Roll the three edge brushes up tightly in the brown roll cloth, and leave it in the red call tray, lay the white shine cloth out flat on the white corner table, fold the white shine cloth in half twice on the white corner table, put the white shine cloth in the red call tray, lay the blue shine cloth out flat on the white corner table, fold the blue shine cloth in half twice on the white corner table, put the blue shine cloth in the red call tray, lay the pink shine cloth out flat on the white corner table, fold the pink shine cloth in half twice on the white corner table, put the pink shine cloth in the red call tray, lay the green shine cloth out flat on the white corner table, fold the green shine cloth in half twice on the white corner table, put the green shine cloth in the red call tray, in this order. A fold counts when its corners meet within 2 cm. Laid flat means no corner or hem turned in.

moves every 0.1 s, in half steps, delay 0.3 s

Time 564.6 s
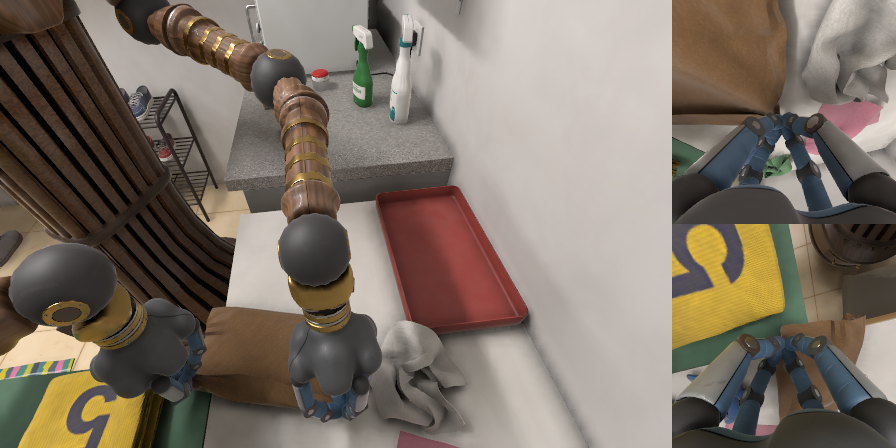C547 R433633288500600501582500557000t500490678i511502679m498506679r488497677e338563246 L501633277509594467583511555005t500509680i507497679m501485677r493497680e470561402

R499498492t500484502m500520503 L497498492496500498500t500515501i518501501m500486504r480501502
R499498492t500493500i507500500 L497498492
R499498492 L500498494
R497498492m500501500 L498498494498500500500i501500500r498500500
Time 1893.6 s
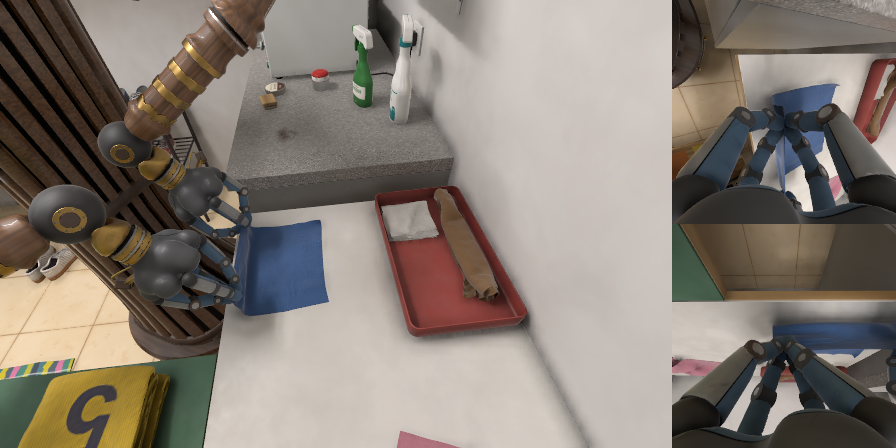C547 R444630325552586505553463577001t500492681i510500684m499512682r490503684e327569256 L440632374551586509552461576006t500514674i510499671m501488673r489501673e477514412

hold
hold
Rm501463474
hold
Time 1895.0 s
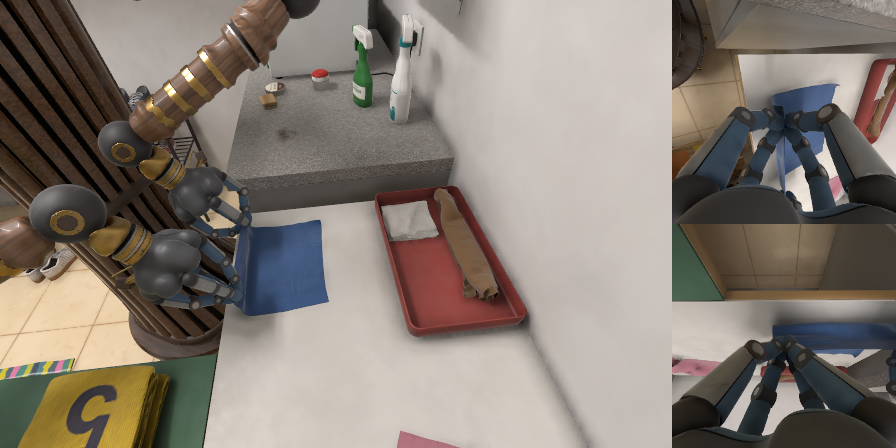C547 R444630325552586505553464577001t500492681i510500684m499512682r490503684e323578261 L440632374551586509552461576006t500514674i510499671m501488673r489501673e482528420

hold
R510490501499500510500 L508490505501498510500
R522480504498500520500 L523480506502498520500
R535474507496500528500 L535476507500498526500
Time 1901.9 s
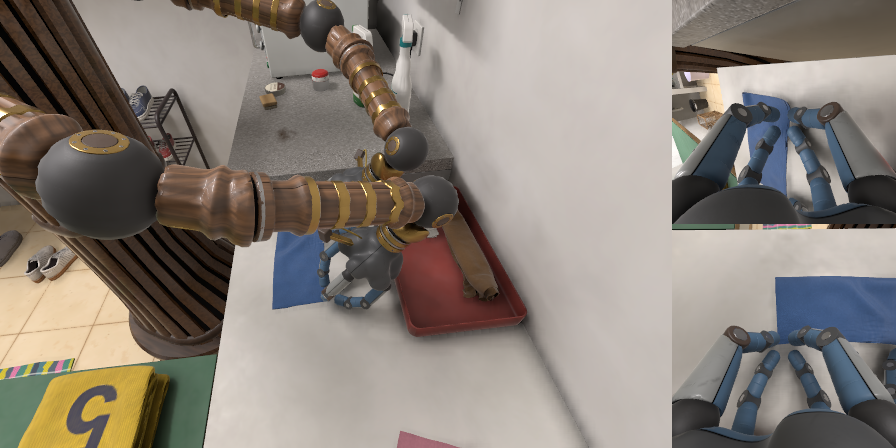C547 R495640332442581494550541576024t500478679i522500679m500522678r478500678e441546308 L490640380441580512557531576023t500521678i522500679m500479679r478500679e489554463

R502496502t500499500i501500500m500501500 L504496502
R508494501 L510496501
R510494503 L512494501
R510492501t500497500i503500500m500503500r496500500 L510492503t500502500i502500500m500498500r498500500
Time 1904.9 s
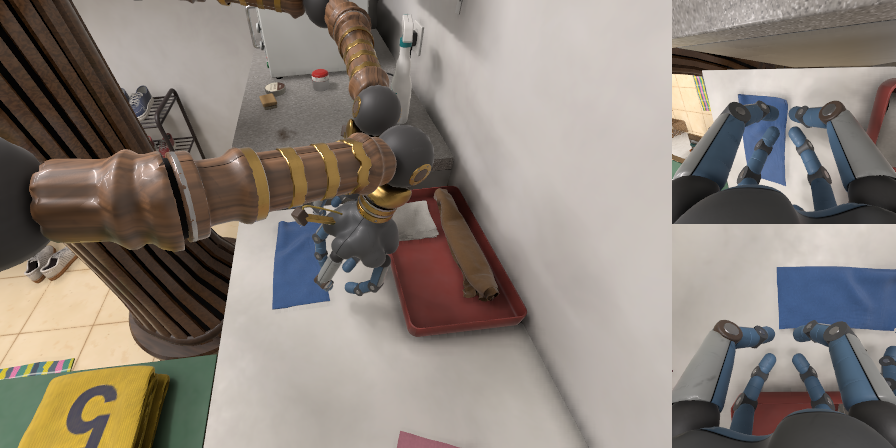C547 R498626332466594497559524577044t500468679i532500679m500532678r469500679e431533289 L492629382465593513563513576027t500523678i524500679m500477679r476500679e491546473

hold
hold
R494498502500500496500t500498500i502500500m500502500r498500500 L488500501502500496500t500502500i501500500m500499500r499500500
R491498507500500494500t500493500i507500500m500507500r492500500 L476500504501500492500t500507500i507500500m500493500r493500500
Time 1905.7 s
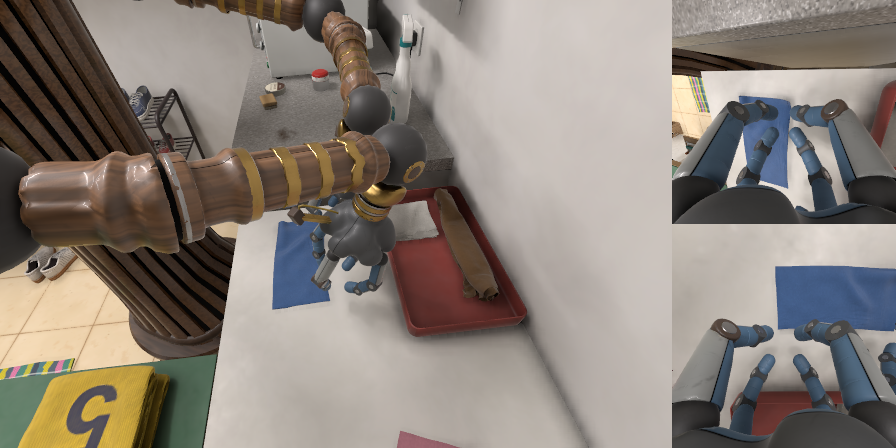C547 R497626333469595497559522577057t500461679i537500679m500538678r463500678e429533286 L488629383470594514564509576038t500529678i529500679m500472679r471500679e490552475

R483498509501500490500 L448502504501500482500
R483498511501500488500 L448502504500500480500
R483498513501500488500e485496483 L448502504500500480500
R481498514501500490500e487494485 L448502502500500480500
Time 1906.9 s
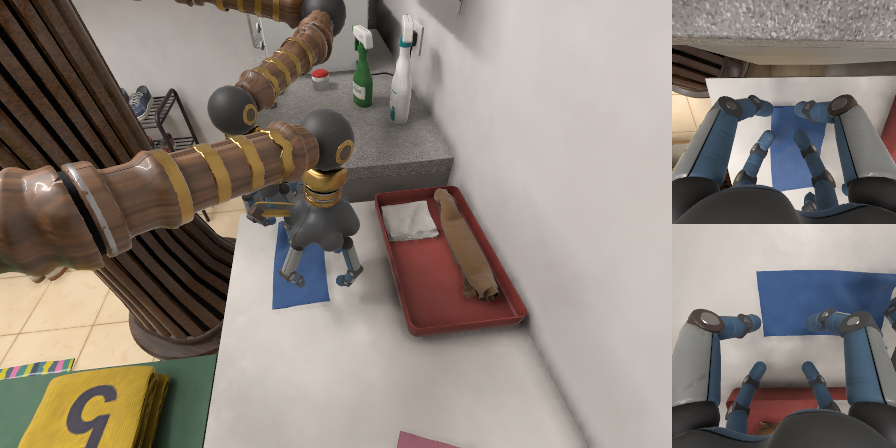C547 R487627340490599499563507577101t500439679i560500679m500560679r440500679e418531274 L459631383513598514561481577049t500534678i535500679m500466679r465500679e490550469

R481506518502500494500 L462500497499502484500e502478452
R481506518500500494500 L462500499499500484500e503458442
R481506516500500494500 L464500499499500484500e500470444
R483506517 L464500499497502484500e493476440
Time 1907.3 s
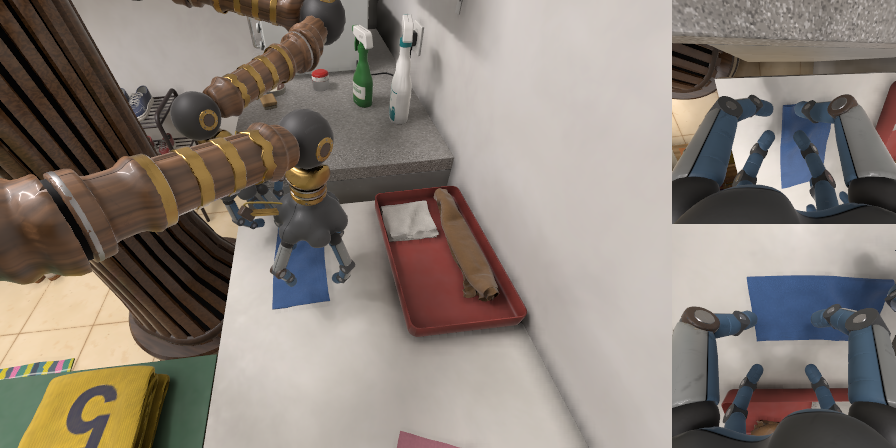C547 R484628343495600500563503577107t500437679i563500679m500564678r437500679e416533272 L452631382526596512559474576049t500535678i535500679m500466679r465500679e490548459

R485508517502500496500 L464500499497502484500e491468433
R485506517 L466500499499502484500e491474437
R485506517500500498500 L466500499499502486500e485478435
R489506517t500497500i503500500m500503500r497500500 L464500499497502486500e482468429
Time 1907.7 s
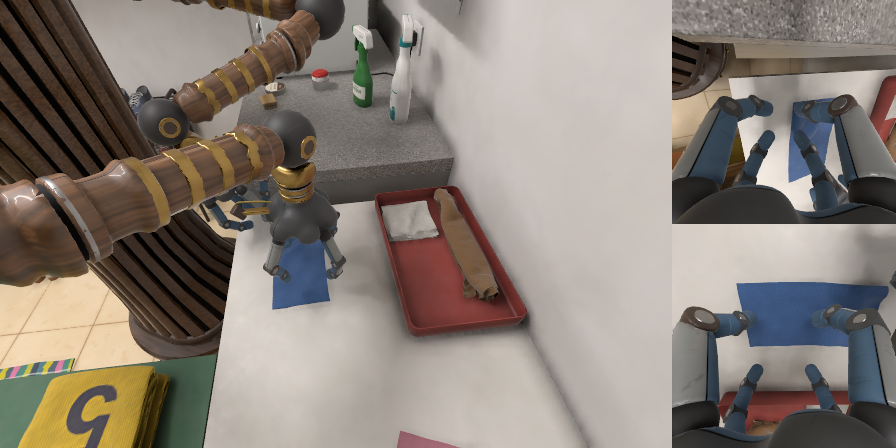C547 R481630347499600500564501577107t500437679i563500679m500564678r437500679e414534271 L445631382538592510556468576049t500535678i535500679m500466679r465500679e489541445

R489506517 L462502499497506486500e478462424
R489506517t500497500 L462502499497510486500e472464422
R489508519 L460502497497514486500e470482430
R489510519 L457502495499520488500e469500440
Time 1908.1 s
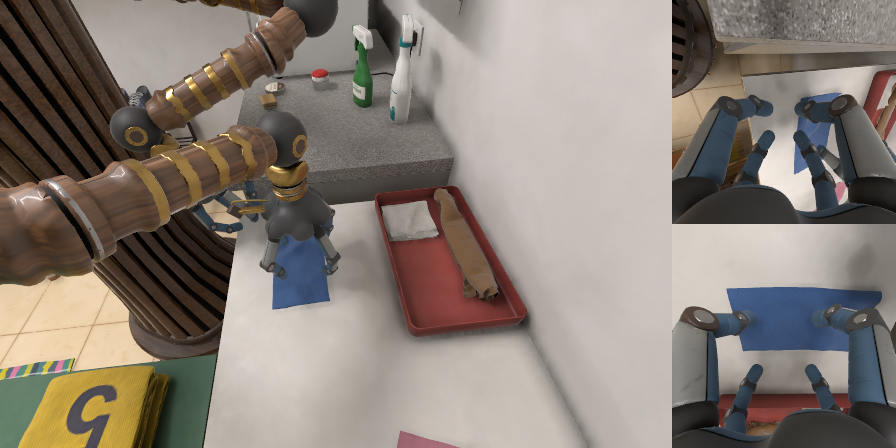C547 R478632350500600500564500577111t500435679i565500679m500565678r435500679e415535272 L438632381548587507554464576049t500535678i535500679m500466679r465500679e485535428

R491508519500500498500 L459502495499524488500e470506446
R491506519 L462502497497526488500e472504452
R491506517 L466502497497526490500e468500454
R493506515 L470502496499522490500
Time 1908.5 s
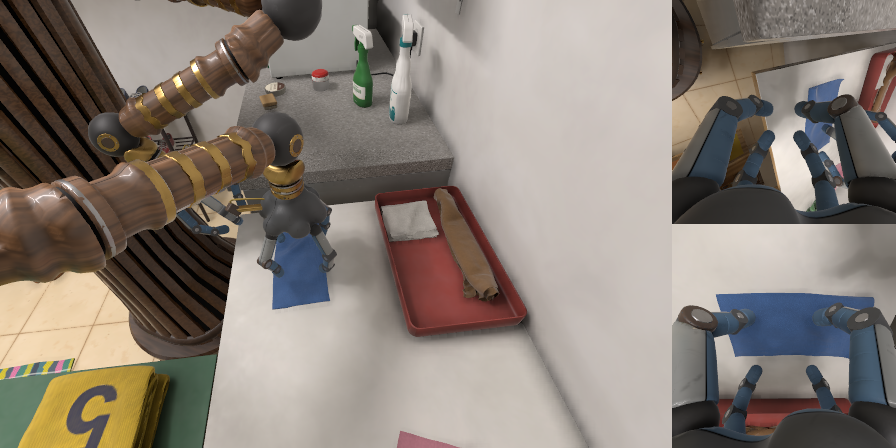C547 R476634353500600500564500577113t500433679i566500679m500566678r434500678e416537273 L429632379557582498561459568049t500535678i535500679m500466679r465500679e478533413

R495504512 L476502498499518492500
R497502508 L482500499500514494500
L490500501
hold
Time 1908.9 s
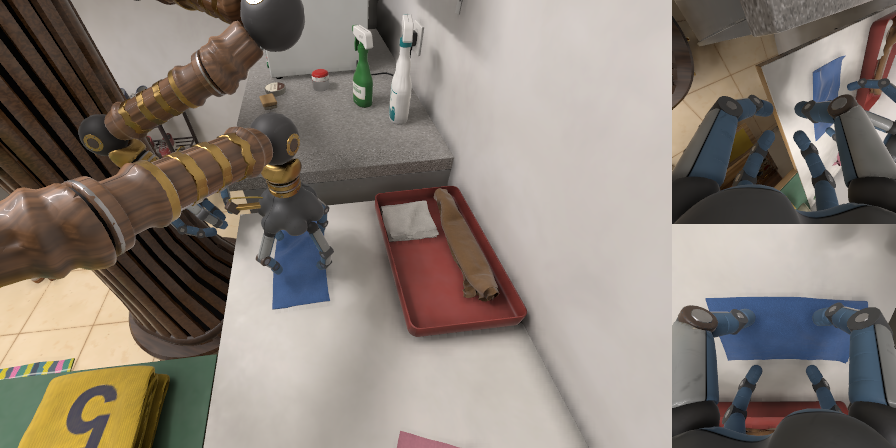C547 R475636356501600500564500577113t500433679i566500679m500566678r434500678e417538274 L423633377562577487568455557049t500535678i535500679m500466679r465500679e471534403

hold
hold
hold
R498498504
R500500504
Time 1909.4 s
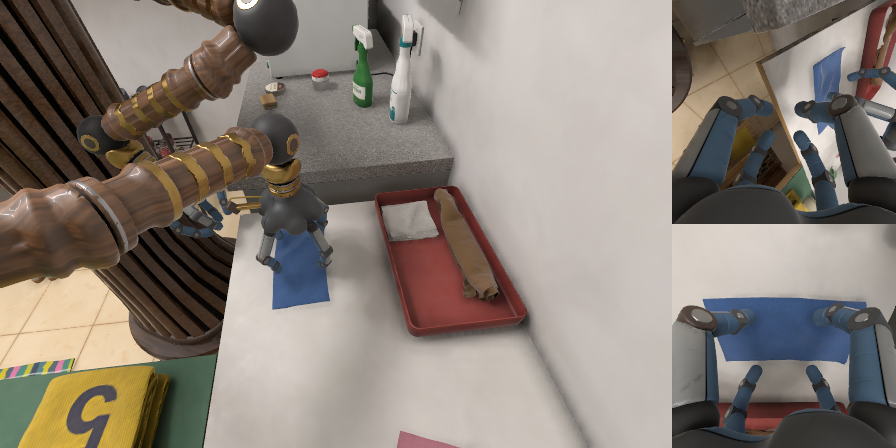C547 R475636356501600500564500577113t500433679i566500679m500566678r434500678e417538274 L422633377562577485570454555049t500535678i535500679m500466679r465500679e470535402

hold
hold
R498498502
hold
R498500502 Lt500499500i497500499m500503499r503500499
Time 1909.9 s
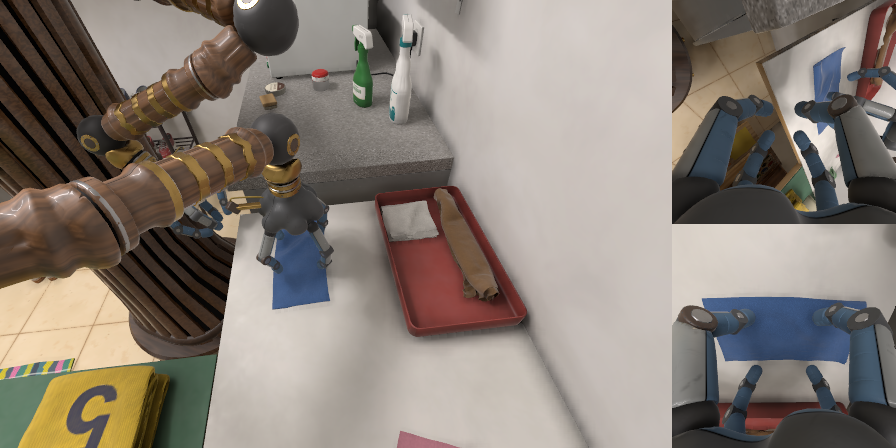C547 R475636356501600500564500577113t500433679i566500679m500566678r434500678e417538274 L422633377562577485570454555049t500535678i535500679m500466679r465500679e470534402

R496506502 L498500498t500496498i492500497m500508497r507500497
R496512502 L498500496500500498500t500499500i498500499m500503499r502500499
R496514502500498502500 L496500496498500496500i502500501m500498501r498500501e489486483
R496516502 L496500494498502496500e482476475
R496516502 L495500492500502496500e480478476
R496514502 L497500492500500496500e484484481
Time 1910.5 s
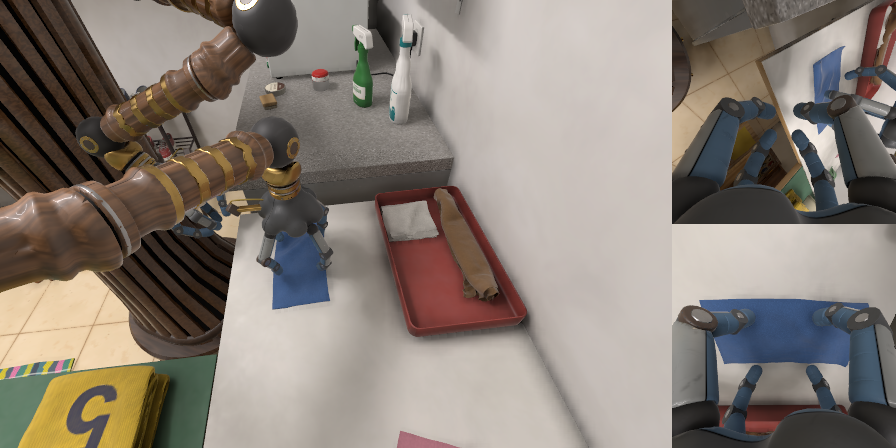C547 R475638357500600500563500578113t500433679i566500679m500566678r434500678e417540275 L422633376563576485569454556044t500533678i531500678m500470678r469500677e468534400

R498510502 L497500492498500496500
R500508502 L497500490498500496500
R500506504 L495500490500500494500
L495502490500500494500
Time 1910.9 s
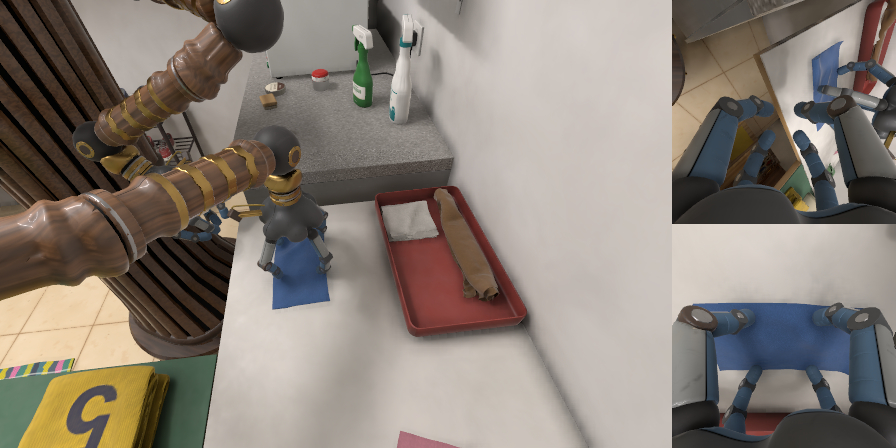C547 R474642357500600500563500578113t500433679i566500679m500566678r434500678e417542275 L421633374566574483568452555047t500533678i534500679m500467679r466500679e464531395

R496502502m499501501 L495502488498500494500
R498502502498494500500i501500500 L495502488498500494500
R496502500498484500500r499500500e506490504 L495502488498500496500
R496502500500476500500m500502501r499500501 L497502488498500496500
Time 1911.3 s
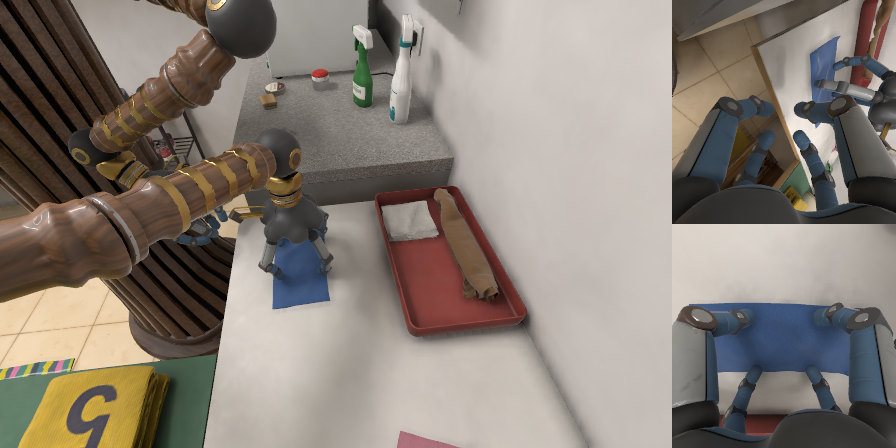C547 R474643357500600500563500578113t500433679i566500679m500566678r434500678e417542275 L421634371569571483566450556047t500533678i534500679m500467679r466500679e461532392

R494502500500472502500i501500501m501502501 L497500488498500494500
R494502500498472502500m502501501 L497502488498500494500e485496485
R492502501498472500500r500501500 L497502488498500496500e480486481
R492502501498472500500 L497502490500500496500e480480480
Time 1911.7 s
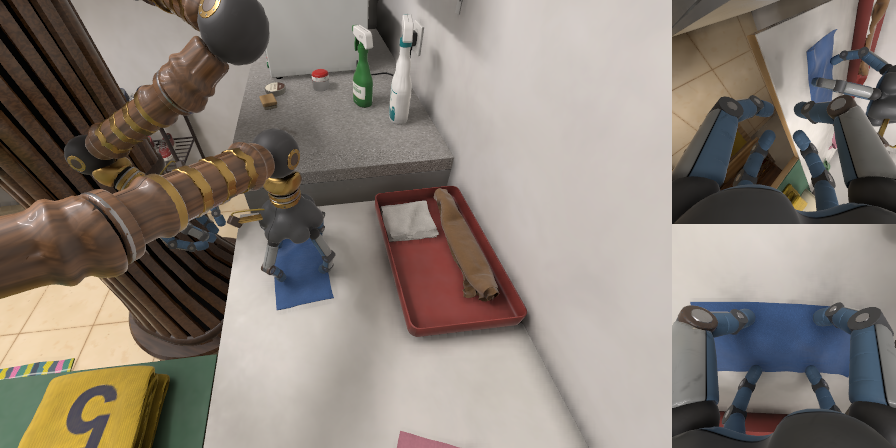C547 R474643356500600501550499587114t500433679i567500679m499567679r433499679e417540275 L420634368571568482564448557047t500533678i534500679m500467679r466500679e458534389

R492502501498472502500i500499500 L495500490500500496500e482482481
R492502501498472502500m502500500 L497500490e483484485
R492502501498472500500 L499502490498500498500e491492493
R492502499498472500500i500499500 L499502492
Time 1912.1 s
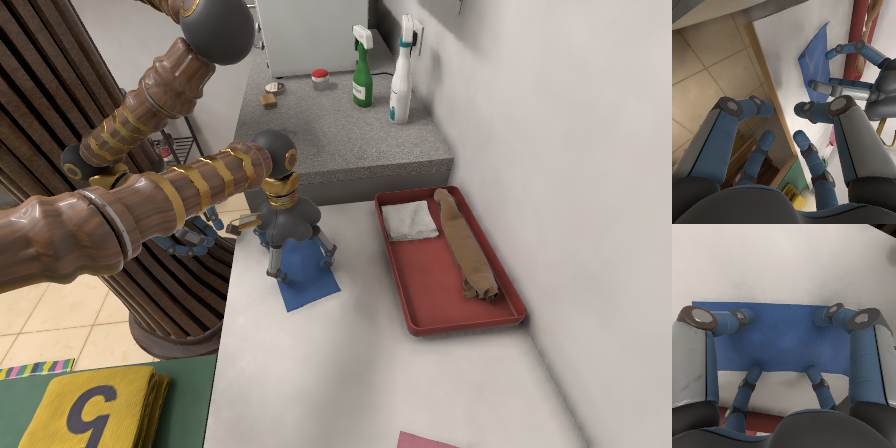C547 R473643356500600501531499595114t500433679i567501679m499567679r433500679e418539275 L420635365573565482562446557047t500533678i534500679m500467679r466500679e453531384

R490502499498472500500r501500500 L497502492
R488502499498472500500 L499502492
R488502499498472500500m501500500 L500502494
R490502499498472500500 L500504494
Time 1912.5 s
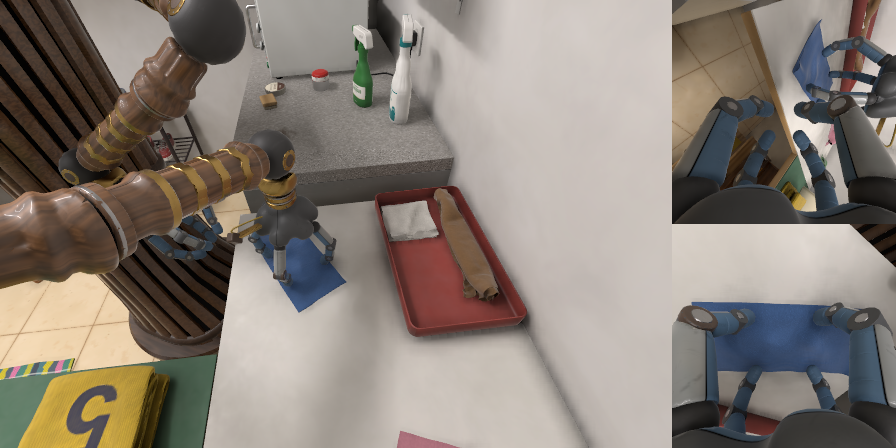C547 R471643356500600501510499599114t500433679i567500679m500567679r433500679e417537274 L420635362574565481562446558047t500533678i534500679m500467679r466500679e451530383

R490502499498472500500i500499500e504488502 L500506494
R490502499498472500500 L502506494
R488502499498472500500 L502506494
R488502499498472500500r500500499 L502508494
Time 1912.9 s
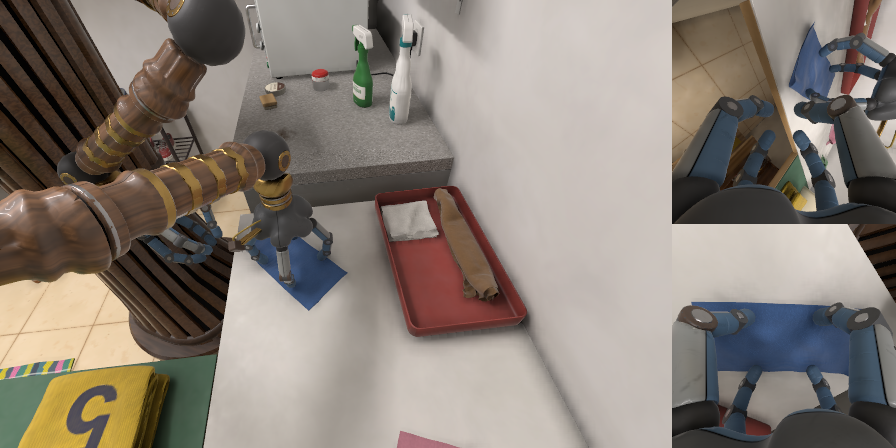C547 R470643355500600501489499599114t500433679i567500679m500567679r433500679e417535274 L420637360574565481562446558047t500533678i534500679m500467679r466500679e451531383

R488502499498472500500 L502508494500502498500
R488502499498472500500m500499500 L502508494
R488502499498472500500i501500499m500499500r499500500 L502508494500500500500
R488502499498472500500m500501500e502488500 L504508496
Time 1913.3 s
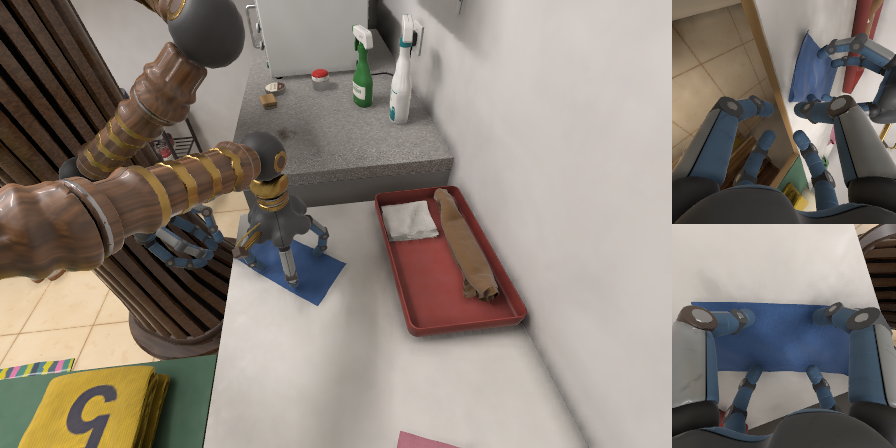C547 R468643355500600500469500595114t500433679i566500679m500567679r434500678e417533273 L421638358574564481562446557047t500533678i534500679m500467679r466500679e451532382

R488502499500472500500m501501500e500486498 L504508496
R486502499500472498500 L502508496
R486500497498472498500i500500501r500500501 L502508496
R486500499498472500500 L502508496
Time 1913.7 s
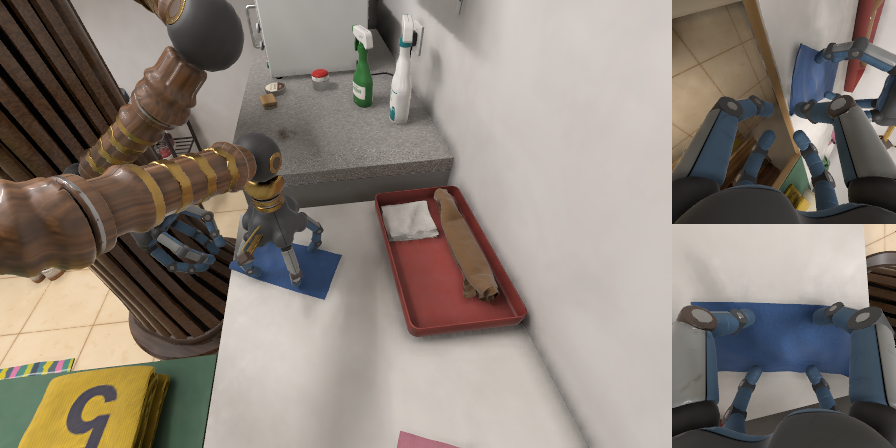C547 R465643354499600501450499586113t500433679i567500678m500566678r433500678e417530272 L421641357574564481561446557047t500533678i534500679m500467679r466500679e450533382

R488502499498472500500 L502506496
R488502499498472500500m501501501 L502506498
R486502497500472500500 L502504500
R488502499500478500500 L500504500
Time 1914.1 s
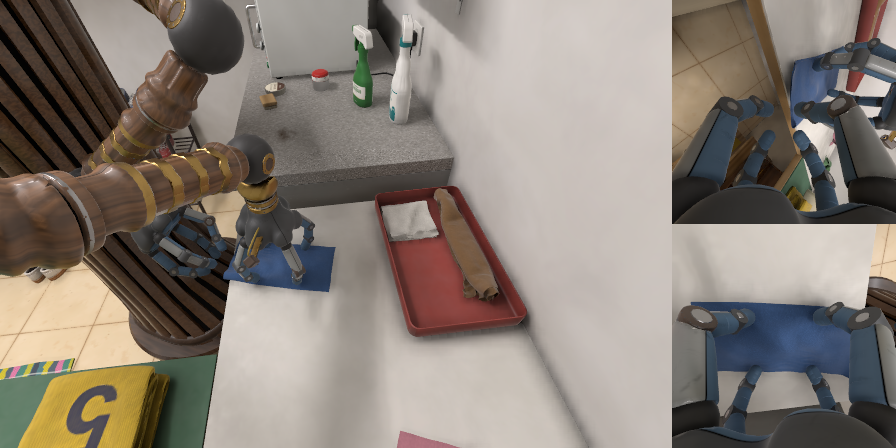C547 R463643353500600500433500574114t500433679i567500679m500567678r433499679e416528272 L422643355574564481561446557047t500533678i534500679m500467679r466500679e450534382

R492502499r501501500 L500502498
hold
L500500502
hold
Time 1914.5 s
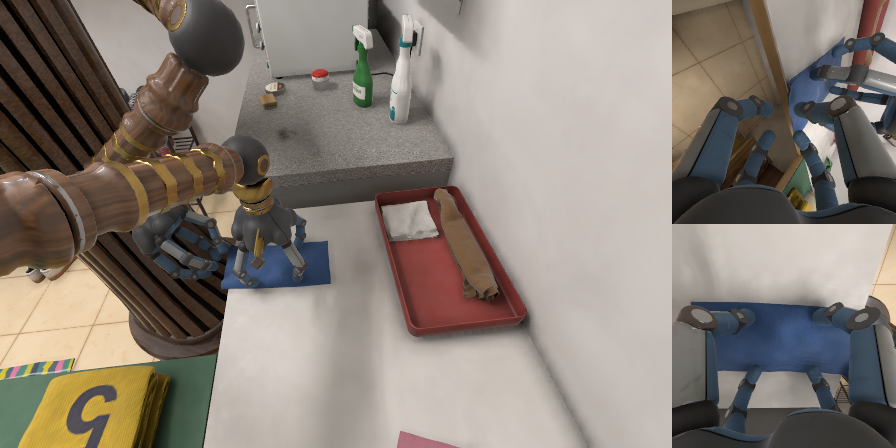C547 R461643353500600501423499563114t500433679i567500679m500567679r433500679e415527271 L422644355574564481562446557047t500533678i534500679m500467679r466500679e450535382

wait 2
R496502502 L504500502t500503500i503500500m500497500r497500500
R494502502 L508502501e506494504
R494502500i500501500r501500499 L512504501m500497500e504496504
R494502500 L512504501e506498506
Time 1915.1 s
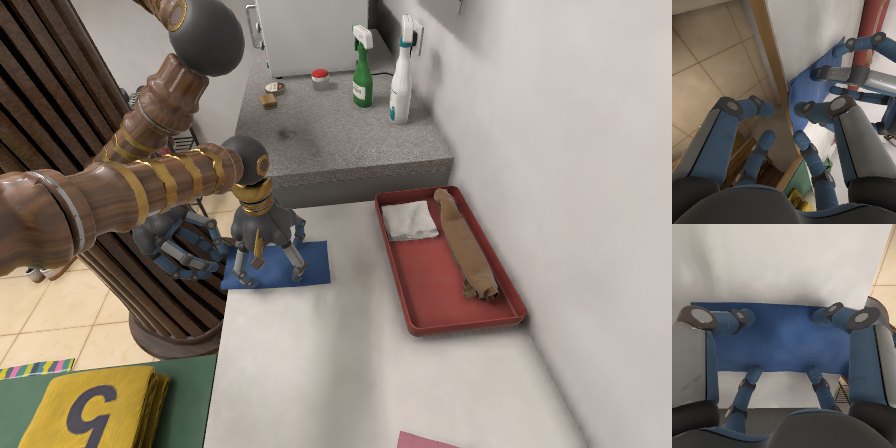C547 R461643353499600501423499563114t500433679i567500679m500567679r433500679e415527271 L423644355574564481562446557048t500534678i534500679m500466679r466500679e450535382

L514502501e511494507
Rr499500500 L514500503e509496507
L514500503e513492509
L514500505
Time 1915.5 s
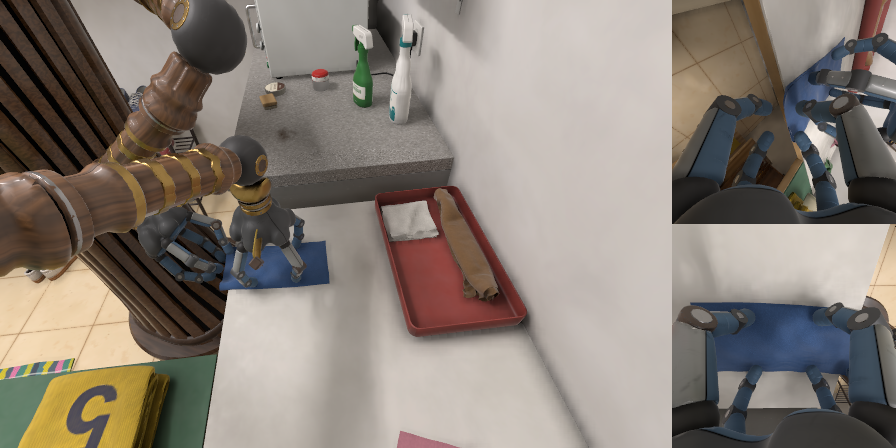C547 R460643352499600501423499563114t500433679i566500679m500566679r434500678e415527271 L426645354574564481561446557053t500536678i536500679m500463679r463500679e451534383

Rm500501500 L512500503500498500500
Ri501500500 L510500503t500499500i499500500m500501500r501500500
L506502504t500498499i495500498m500505498r504500498
L502502506t500499500i498500500m500503500r502500500
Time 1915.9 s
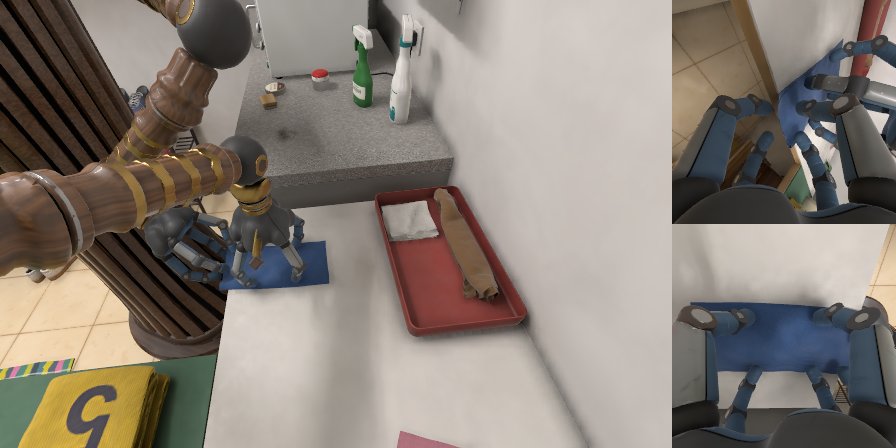C547 R460643352499600501423499563114t500433679i566500679m500566679r434500678e415527271 L429645355574564481561446557054t500536678i536500679m500463679r463500679e453533385

Rm500501501 L500502506t500498500i496500499m500504499r503500499
L498500506t500493497i490500496m500511495r510500496
L496498506t500497501i497500501m500503501r503500501
L496498506t500498502i498500502m500502502r501500502
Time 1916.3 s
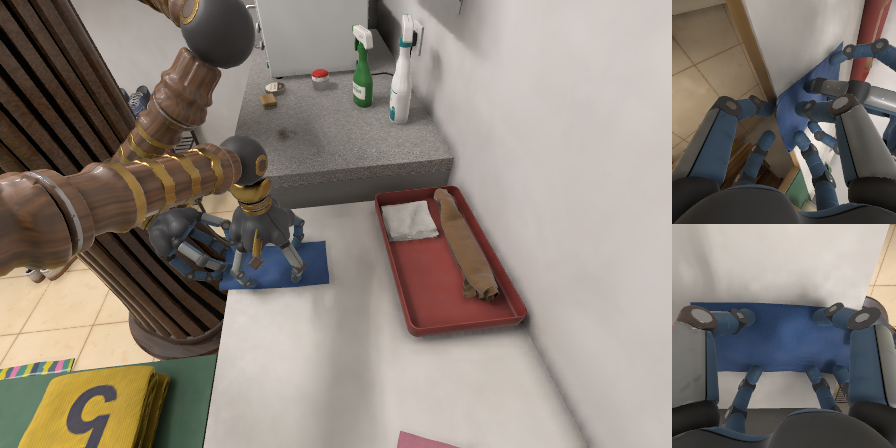C547 R460643352499600500423499563114t500433679i567500679m500567679r434500678e415527271 L430646355574564482561446558049t500535678i534500678m500467679r466500678e454533385

L496496506t500500502i500500503m500499503r499500503
L497496508t500496500i496500500m500504500r503500500
L496496506t500494500i496500500r505500500
Ri500499500 L496496506t500496499i494500498m500506498r505500498
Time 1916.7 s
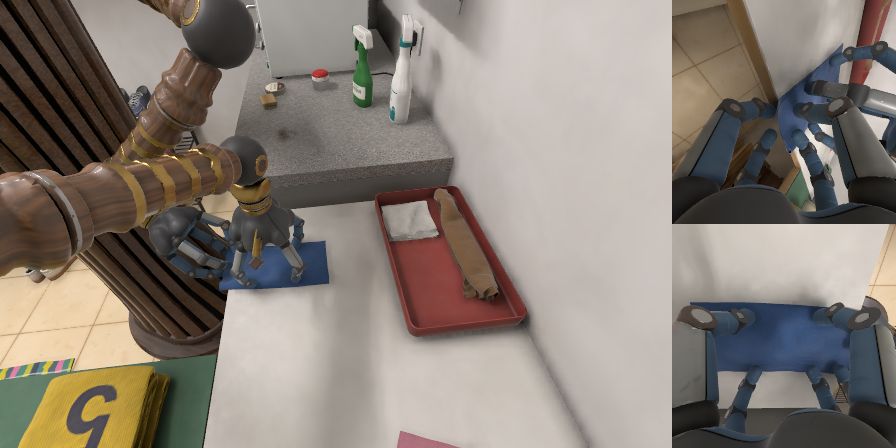C547 R460643352499600501423499563113t500433679i567500679m500566679r434500678e415527271 L430646356574564482561446558041t500531679i529500679m500471679r469500679e454533385

L496496506t500491495i485500493m500514493r514500493
Rm501502500 L499496508t500496500i496500500m500504500r503500500
Li499500502r500500502
L498496506i502500504m500497504r497500504
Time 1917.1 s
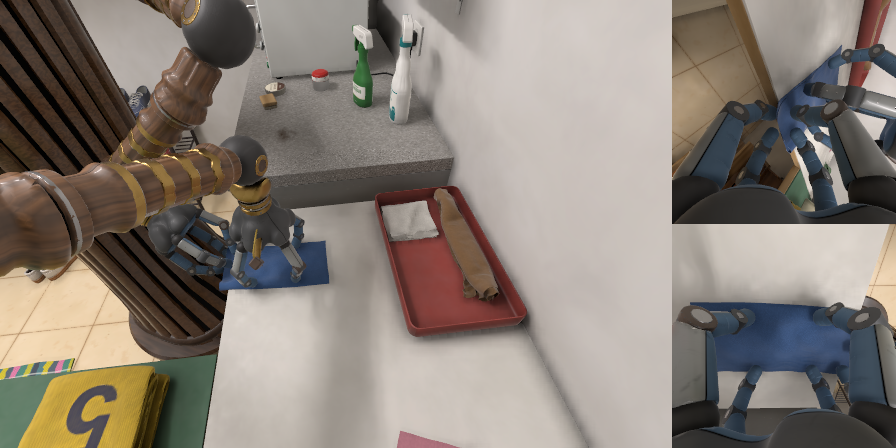C547 R460643352499600501423499563113t500433679i567500679m500566679r434500678e415527271 L429645357574564482561446558026t500524677i521500677m500478677r477500677e454533386

L498496506t500497501i498500502m500502502r502500502
Rt500500501 L498496506t500495500i495500500r504500500
L496498506t500495500m500505500r505500500
L497498508t500495500i494501500m500506500r506500500
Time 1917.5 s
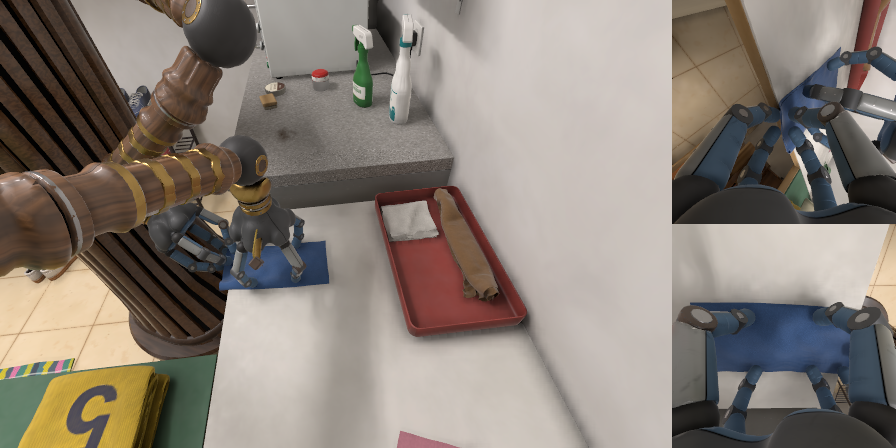C547 R460643352499600501423499563114t500433679i567500679m500567679r434500678e415527271 L429644358574564482561446558023t500522679i520500679m500479679r477500679e455533386

Lt500495500i496500500r505500500
Ri500500501 L498498506t500495500i494500500m500506500r506500500
L496500506t500494499i493500499m500507499r506500499
Rm500502501 Lt500494499i493501499m500507499r506500499
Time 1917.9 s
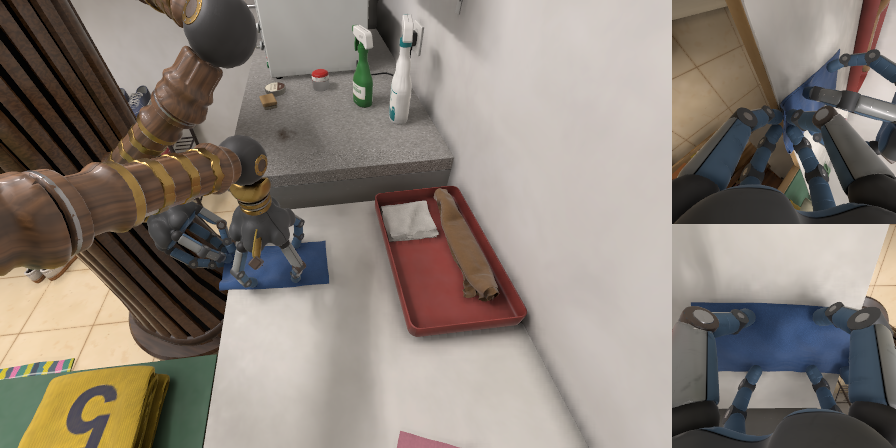C547 R460643352500600500423499563114t500433679i567500679m500567679r434500678e415527271 L429644359574564482561446558011t500515679i515500680m500485680r483500679e455533386

Lt500493499i490501500m500509500r507499499
Rt500500499i500501500 Lt500494499i496502498m500509500r508499499
Lt500497498m499510498r510498499
Lm499506495r512498498
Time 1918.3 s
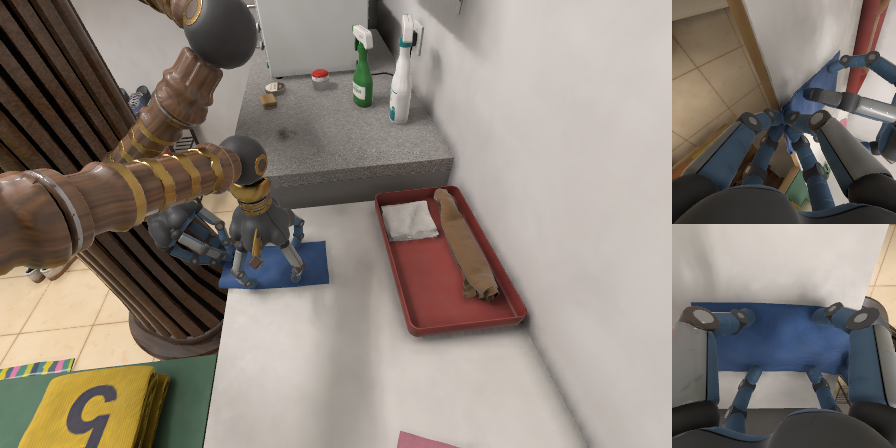C547 R460643352499600500423499563114t500433679i567500679m500567679r434500678e415527271 L429644360574564482561446558005t500513681i513498682m501488682r486502681e455533386

Lt500489495i483502493m499516492r514498492
Ri501500499m500501500 Lt500481490i471501485m499527484r524498483
Lt500475485i461502476m498538476r532498474
Lt500475484i461503475m499538475r534498475
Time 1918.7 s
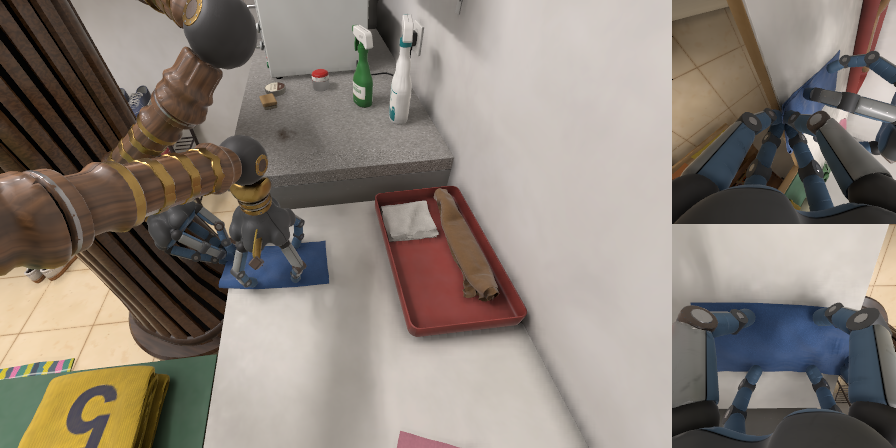C547 R460643352499600500423499563114t500433678i567500679m500567679r434500678e415527271 L429644360574564482561446558004t500512681i514498682m502488683r490502683e455533386

Lr533499476
Li462502474
hold
Lm500538474
Rt500500501i500500501
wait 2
Ri499500500e494522496
Re481546489 Le500494498
